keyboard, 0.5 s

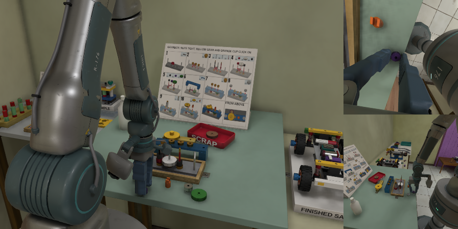R -88 559 727, -3 100 -9, -29 -9 -95, 25. Base. Camera 579, 0 40 91, 100 0 0

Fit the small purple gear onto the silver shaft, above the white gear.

> f8 w1
